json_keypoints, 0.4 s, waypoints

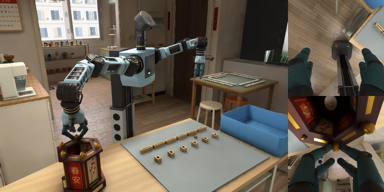R 48 -722 198, -22 30 -93, -81 -58 0, 14, tips 19 -15 131, 19 15 131, -19 10 130, -19 -11 129. L 430 130 291, 0 0 -100, 0 -100 0, 112, tips 19 66 131, 19 -66 131, -19 -66 131, -19 66 131. Base. Camera 606 -1351 620, -35 88 -32, 93 37 -1
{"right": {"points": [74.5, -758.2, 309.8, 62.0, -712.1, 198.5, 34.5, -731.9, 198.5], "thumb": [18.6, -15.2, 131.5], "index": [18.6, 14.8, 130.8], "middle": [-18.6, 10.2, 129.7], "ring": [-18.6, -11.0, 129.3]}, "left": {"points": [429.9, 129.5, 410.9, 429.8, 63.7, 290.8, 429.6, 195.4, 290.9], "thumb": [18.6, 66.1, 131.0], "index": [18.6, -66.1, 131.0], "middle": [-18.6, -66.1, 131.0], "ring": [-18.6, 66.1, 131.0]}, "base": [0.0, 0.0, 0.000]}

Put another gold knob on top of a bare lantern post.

{"right": {"points": [74.6, -758.3, 310.6, 66.1, -709.3, 199.3, 30.6, -734.8, 199.3], "thumb": [18.7, -21.6, 131.7], "index": [18.6, 20.6, 131.1], "middle": [-18.6, 16.3, 129.7], "ring": [-18.6, -17.1, 129.3]}, "left": {"points": [430.1, 129.3, 410.9, 429.8, 63.5, 290.9, 429.7, 195.2, 290.9]}}
